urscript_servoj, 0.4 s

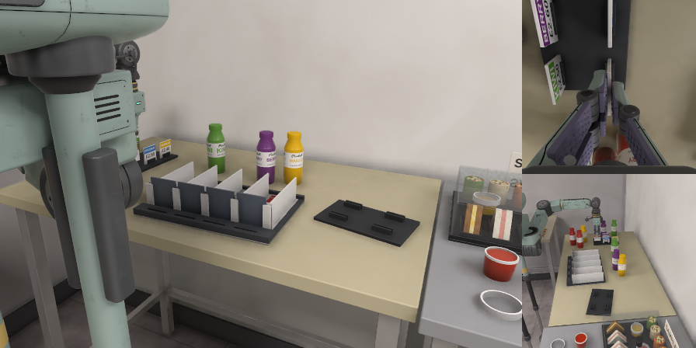R joints -87 110 85 94 -111 -93 -7, 638 317 928, 0 0 -100, -2 -100 0, 3. Torso joints 594. Base. Camera -177 -479 1241, 84 41 -34, 44 -90 1
servoj([-1.5213, 1.9274, 1.4864, 1.6356, -1.9298, -1.6254, -0.1205])
rq_move(248)
set_torso([0.594])
set_base([0.000, 0.000, 0.0000])

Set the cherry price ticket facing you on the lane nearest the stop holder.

servoj([-1.5332, 1.9483, 1.4525, 1.6637, -1.9558, -1.6453, -0.1046])
rq_move(255)
